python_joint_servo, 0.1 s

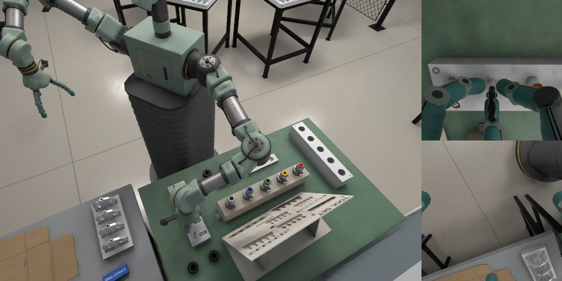R joints -25 134 20 118 -79 75 107, 397 -335 318, 0 0 -100, 0 100 0, 142, tips 0 -82 147, 71 41 147, -71 41 147. L joints 76 58 -95 94 -125 88 -82, 482 373 62, 0 0 -100, -7 -100 0, 16, tips 0 15 147, 15 -9 147, -14 -8 147. Torso joints 415. Base. Camera 724 598 1044, -52 -28 -80, -49 87 1
right.servo_j([-0.430, 2.339, 0.348, 2.059, -1.371, 1.304, 1.863])
right.gripper.move(0.142)
right.move_thumb(0.000, -0.082, 0.147)
right.move_index(0.071, 0.041, 0.147)
right.move_middle(-0.071, 0.041, 0.147)
left.servo_j([1.318, 1.017, -1.653, 1.647, -2.180, 1.530, -1.432])
left.gripper.move(0.016)
left.move_thumb(0.000, 0.015, 0.147)
left.move_index(0.015, -0.009, 0.147)
left.move_middle(-0.014, -0.008, 0.147)
torso.move(0.415)
base.move(0.000, 0.000, 0.000)

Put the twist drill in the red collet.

right.servo_j([-0.429, 2.339, 0.348, 2.060, -1.371, 1.304, 1.863])
left.servo_j([1.306, 1.015, -1.652, 1.643, -2.183, 1.516, -1.427])
left.gripper.move(0.007)
left.move_thumb(0.000, 0.010, 0.147)
left.move_index(0.011, -0.006, 0.147)
left.move_middle(-0.009, -0.006, 0.147)
